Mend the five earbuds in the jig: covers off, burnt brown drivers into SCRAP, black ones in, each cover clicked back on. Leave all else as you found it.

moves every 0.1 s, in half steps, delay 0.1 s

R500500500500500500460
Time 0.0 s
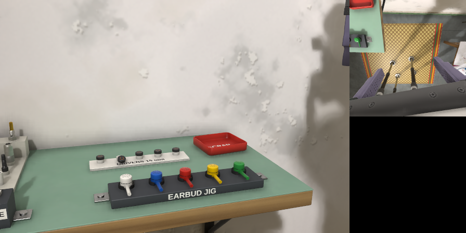C515 R580514381501600500586499550110e649476328

R488502499500502500460
R468504496500506500460
R444508495500510500460e480500542
R422512492500510500461e471504563
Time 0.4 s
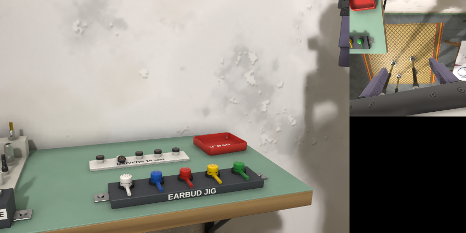C515 R576514380501600500588499548084e648475329

R406518490500510500500e460502575
R398522490500510500500e449504584
R394526489500510502500e441502583
R394532489500510502500e434498577
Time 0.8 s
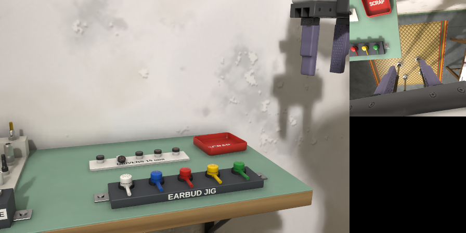C515 R554519378501600500591499541053e637476348

R398538490500510500500e431512580
R401544491500510500500e428516577
R410552491500510502500e432520568
R422560492500510502500e440538564
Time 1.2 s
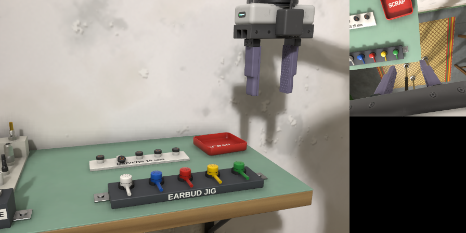C515 R534528376501600500594499534053e622477363

R442560494500510502500e453542550
R462554497500510500500e470530532
R480534497502506500500
R492514498
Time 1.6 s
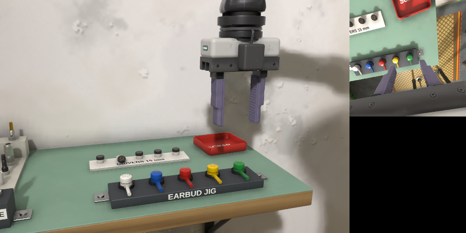C515 R525538375501600500596499528053e614484371

hold
hold
hold
R507524498500502500473
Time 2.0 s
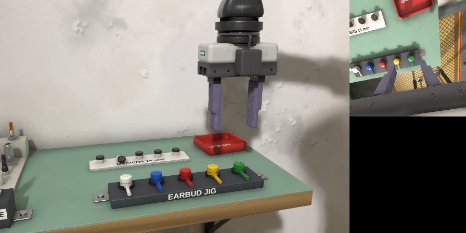C515 R524538375500600500596500528053e614484371

R514548495
R516564494
R512562495e512526501
R505552495e508518502
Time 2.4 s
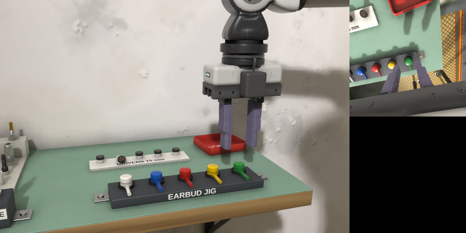C515 R527549374500600500596500527026e617489371

R502536499
R502520500
hold
R500500500
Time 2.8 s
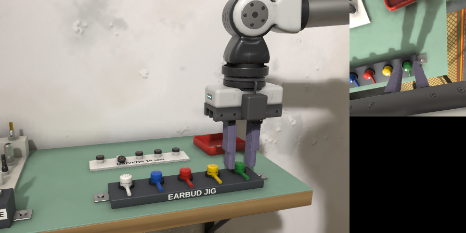C515 R527554374500600500596500527026e617491371

hold
hold
R498500500
R499498498
R499498498
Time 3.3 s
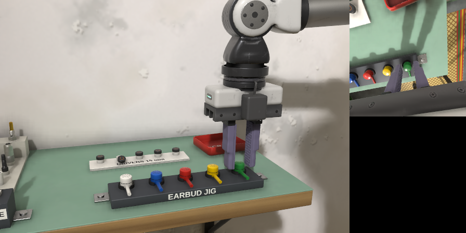C515 R527554374500600500596500527026e617491372

hold
hold
R500500500500500500474
hold
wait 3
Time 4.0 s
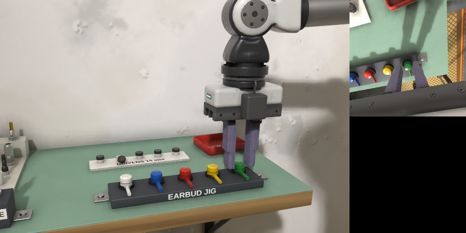C515 R527554373500600500596500527017e617491372

hold
hold
hold
R500494500
R498488500
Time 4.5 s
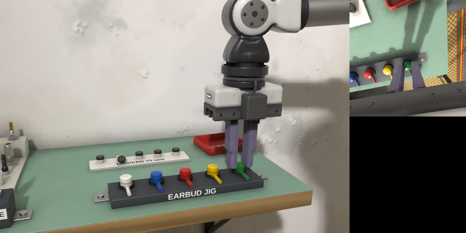C515 R527554373500600500596500527017e617491372

R498478500
R499476504
R496480518
R492492533
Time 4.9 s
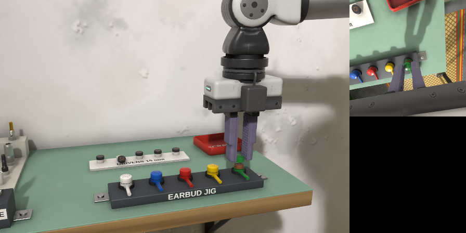C515 R527550374500600500596500527017e617489371

R488512542
R489528545e487512511
R493536531
R496536516
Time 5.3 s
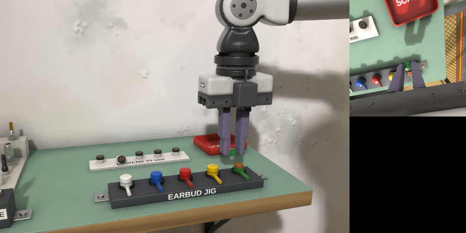C515 R525553382500600500596500527017e614491374

R497534505
R500532502
R500520500
hold
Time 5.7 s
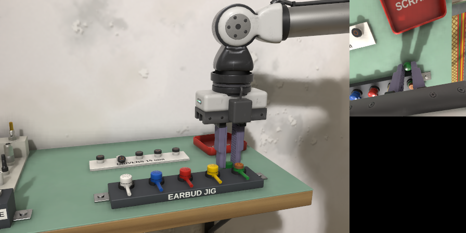C515 R524560383500600500596500527017e614495375

hold
R500500500500500500510
hold
hold
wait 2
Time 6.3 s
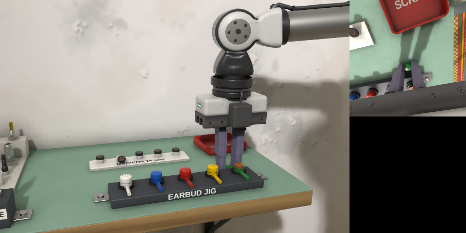C515 R524560383500600500596500527024e614495375

hold
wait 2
R500484500
R499468498
R493458488e495474497
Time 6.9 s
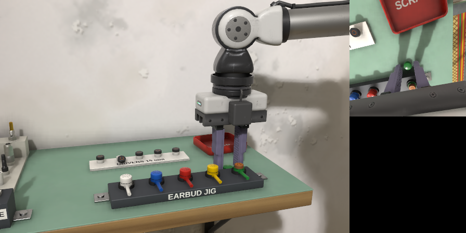C515 R524557383500600500596500527027e614494374

R485460476e488472499
R473468459e474476506
R465478448e469482511
R465492448e468488513
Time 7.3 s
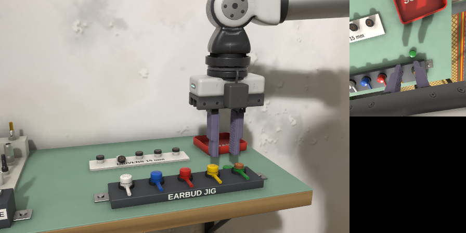C515 R519550376500600500596500527027e609489375

R472504461e471496511
R485520478e486506509
R496528493e495512505
R500520500
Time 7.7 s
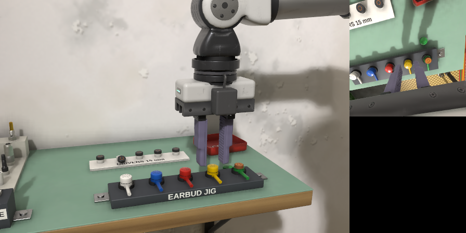C515 R516553371500600500596500527027e605489377

R500508500
R500500500
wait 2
R500500500500500500473
hold
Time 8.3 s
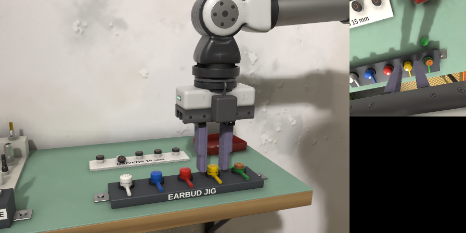C515 R516554370500600500596500527027e605490377

hold
hold
hold
hold
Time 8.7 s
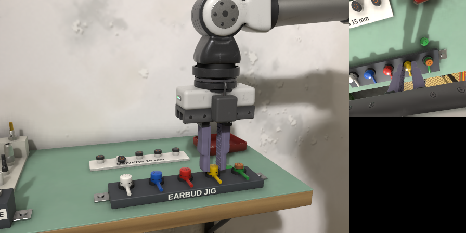C515 R516554370500600500596500527017e605490377

hold
hold
R500494500
R500488500
R500478500
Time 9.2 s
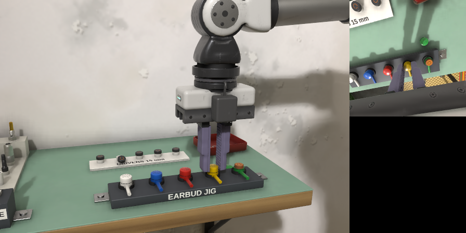C515 R516553370500600500596500527017e606489377

R500476502
R496480518
R490492533
R488512542
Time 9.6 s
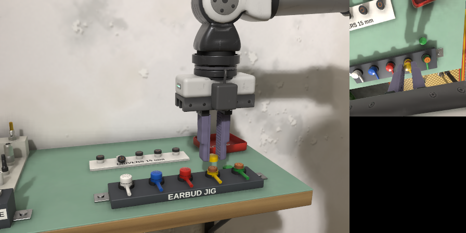C515 R515549373500600500596500527017e605488377

R490528543e492514508
R493536531e494514507
R496536518e497514505
R499534506e501516504
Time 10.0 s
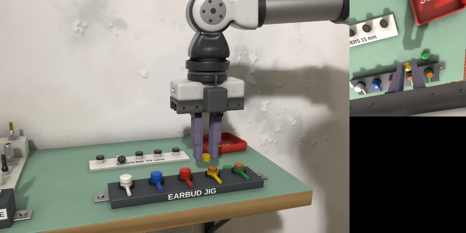C515 R513555380500600500596500527017e603491378

R500532502e499514504
R500520500
R500508500
hold
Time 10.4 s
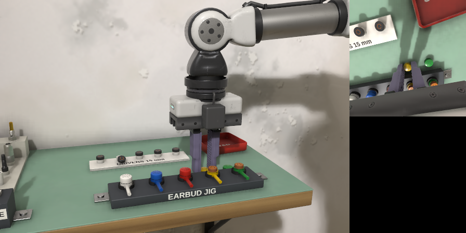C515 R513560380500600500596500527017e603493379

hold
R500500500500500500510
hold
hold
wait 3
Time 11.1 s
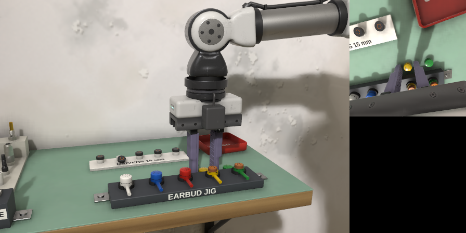C515 R513560380500600500596500527027e603493379

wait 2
R500484500
R499468498
R493458488
R483460475
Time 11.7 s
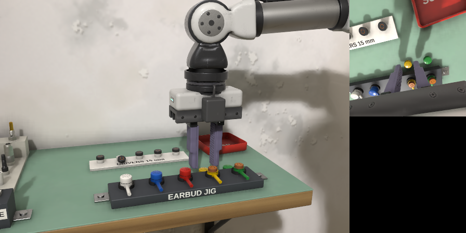C515 R513555379500600500596500527027e603491379

R473468457
R465478447e464476506
R467492449
R473506459
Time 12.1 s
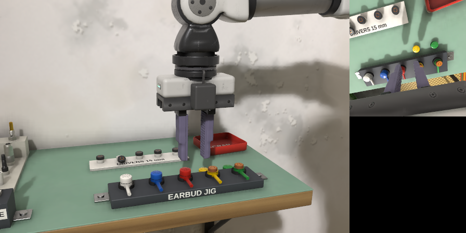C515 R507550370500600500596500527027e596487380

R485520476
R496526493
R500520500
hold
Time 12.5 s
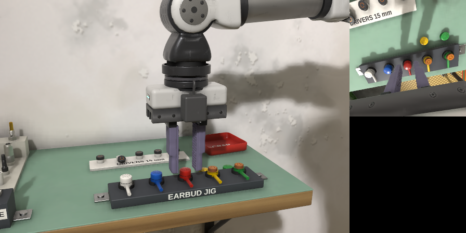C515 R505554367500600500596500527027e594489381

hold
hold
R500500500500500500473
hold
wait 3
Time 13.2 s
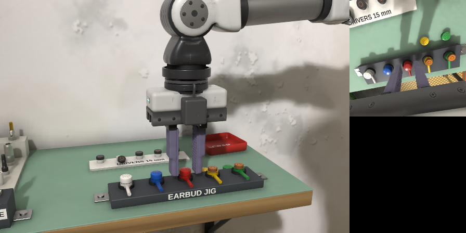C515 R505554367500600500596500527017e594489381

hold
hold
hold
R500494500
R500488500
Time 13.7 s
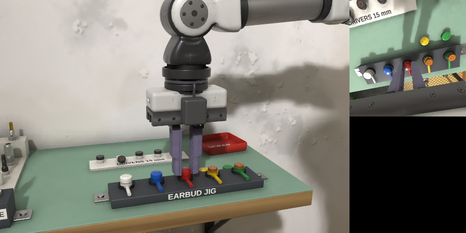C515 R505554367500600500596500527017e594489381

R500478500
R499476504
R496480518
R490492533
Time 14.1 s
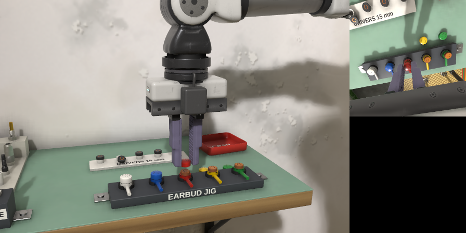C515 R505550368500600500596500527017e594487380

R488512542e493506504
R488528542e492514506
R493536531e497516505
R496536518
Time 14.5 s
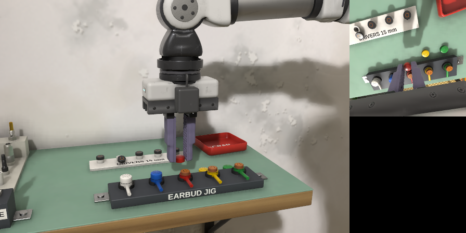C515 R502554376500600500596500527017e592490381

R498534508
R500530502
R500520498
R500508498
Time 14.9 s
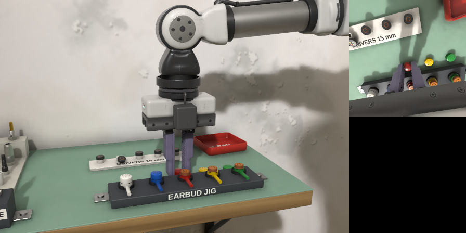C515 R502560377500600500596500527017e592493382

hold
hold
R500500500500500500510
hold
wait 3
